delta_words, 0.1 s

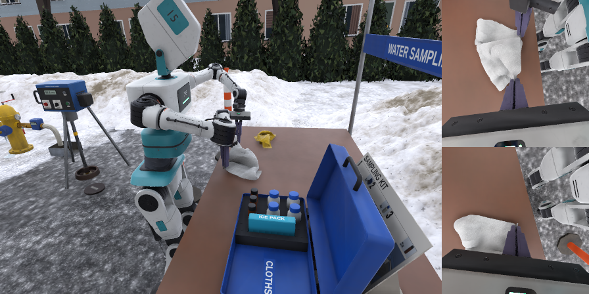R -8 630 1166, 1 100 0, -78 0 63, 2. L 67 575 1330, -8 96 -28, -98 -3 17, 2. Base. Camera 667, -2 42 91, 100 5 0

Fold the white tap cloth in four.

R right 2 up 28 near 16 ccw 3 open 1 L up 23 near 7 tipaway 3 cw 1 tipright 1 open 1 B500500500
